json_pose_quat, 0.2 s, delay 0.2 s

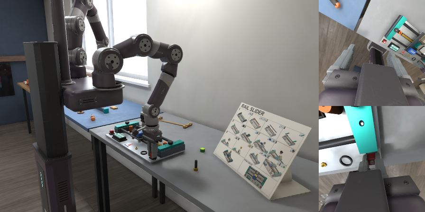R 259 -215 37, 1 0 -100, 0 -100 0, 19. L 303 352 351, 0 0 -100, 34 -94 0, 85. Base. Camera -410 -1140 567, 59 77 -24, 79 -61 -1
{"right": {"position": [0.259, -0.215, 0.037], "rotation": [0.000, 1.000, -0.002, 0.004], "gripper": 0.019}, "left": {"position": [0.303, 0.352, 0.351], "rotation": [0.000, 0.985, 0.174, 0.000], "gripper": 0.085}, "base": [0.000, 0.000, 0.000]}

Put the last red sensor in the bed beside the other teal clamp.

{"right": {"position": [0.260, -0.215, 0.031], "gripper": 0.000}, "left": {"rotation": [0.001, 0.985, 0.174, 0.001]}}
